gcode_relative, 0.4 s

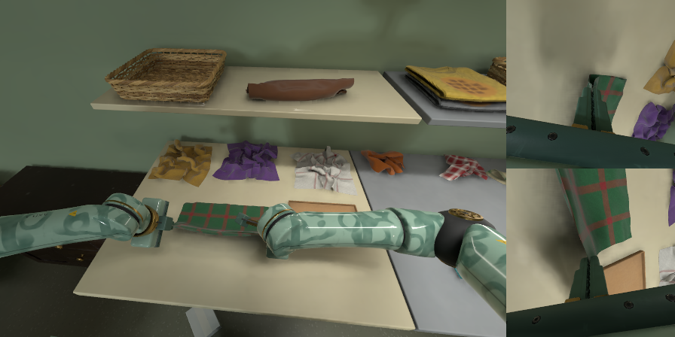R 394 -26 886, 41 1 -91, 91 2 41, 2. L 390 279 885, 41 0 -91, 91 1 41, 2. Base. Head 6 46. Camera 135 8 1409, 69 7 -72, 10 -99 0

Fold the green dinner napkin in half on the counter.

T1 G91 G1 X-29.8 Y-0.4 Z-27.7 A0.1 B-1.4 C0.0 S2.9
T2 G91 G1 X-30.9 Y-0.3 Z-28.5 A0.2 B-1.4 C0.0 S3.2
